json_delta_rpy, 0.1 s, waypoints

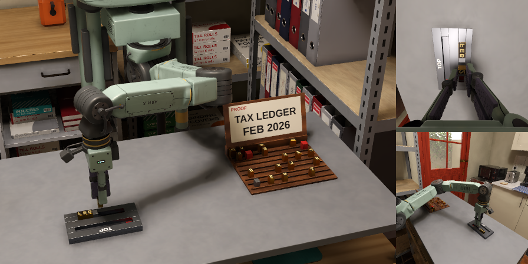R 686 -258 78, -1 0 -100, -100 4 1, 16. Base. Camera 1943 -467 998, -81 29 -51, 34 94 0

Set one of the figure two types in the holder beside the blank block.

{"arm": {"position": {"x": 0.3, "y": -1.5, "z": -6.8}, "rotation": {"roll": -0.2, "pitch": -0.2, "yaw": 0.0}, "grip": 0.09}, "base": {"forward": 0.0, "left": -0.2, "turn_left": 0.0}}
